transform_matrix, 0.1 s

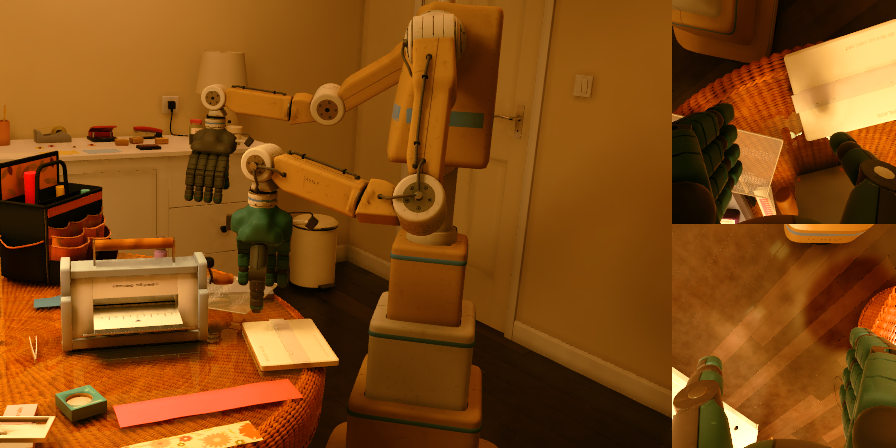R 662 -242 887, 0 0 -100, 0 100 0, 156, tips 0 -96 181, 43 93 184, 14 93 184, -14 93 184, -43 93 184. L 336 385 827, 0 -1 -100, -20 98 -1, 121, tips 0 74 181, 43 -72 184, 14 -72 184, -14 -72 184, -43 -72 184. Camera -71 1832 1362, 17 -95 -25, -98 -19 6
right matrix: -1.000 0.000 0.000 0.662 0.000 1.000 -0.001 -0.242 0.000 -0.001 -1.000 0.887; gripper: 0.156; thumb: 0.000 -0.096 0.181; index: 0.043 0.093 0.184; middle: 0.014 0.093 0.184; ring: -0.014 0.093 0.184; little: -0.043 0.093 0.184
left matrix: -0.980 -0.198 0.000 0.336 -0.198 0.980 -0.013 0.385 0.003 -0.013 -1.000 0.827; gripper: 0.121; thumb: 0.000 0.074 0.181; index: 0.043 -0.072 0.184; middle: 0.014 -0.072 0.184; ring: -0.014 -0.072 0.184; little: -0.043 -0.072 0.184

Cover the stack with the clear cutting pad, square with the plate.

right matrix: -1.000 0.000 -0.001 0.662 0.000 1.000 0.000 -0.242 0.001 0.000 -1.000 0.887
left matrix: -0.862 -0.507 -0.005 0.359 -0.507 0.862 -0.008 0.358 0.008 -0.005 -1.000 0.828; gripper: 0.124; thumb: 0.000 0.076 0.181; index: 0.043 -0.073 0.184; middle: 0.014 -0.073 0.184; ring: -0.014 -0.073 0.184; little: -0.043 -0.073 0.184
